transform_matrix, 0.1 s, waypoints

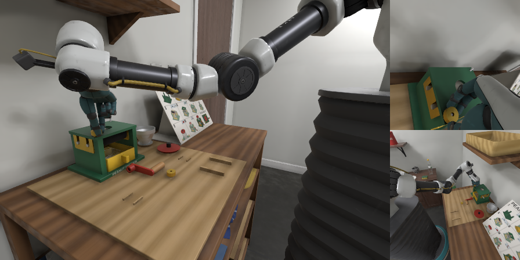R 529 -493 152, -1 -1 -100, -26 -97 1, 14, tips 9 33 124, 25 63 125, 5 62 125, -10 43 56, -22 42 51. Base. Camera 572 45 303, -53 -79 -29, -83 55 2
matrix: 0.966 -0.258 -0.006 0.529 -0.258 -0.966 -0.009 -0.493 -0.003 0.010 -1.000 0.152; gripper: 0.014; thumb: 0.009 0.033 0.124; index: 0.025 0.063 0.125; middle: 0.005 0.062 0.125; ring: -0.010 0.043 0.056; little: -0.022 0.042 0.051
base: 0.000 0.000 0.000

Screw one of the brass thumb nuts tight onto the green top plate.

matrix: 0.965 -0.261 0.000 0.533 -0.261 -0.965 -0.006 -0.493 0.001 0.006 -1.000 0.153; gripper: 0.019; thumb: 0.009 0.029 0.124; index: 0.025 0.066 0.125; middle: 0.006 0.065 0.125; ring: -0.010 0.042 0.056; little: -0.021 0.042 0.051
base: 0.000 0.000 0.001
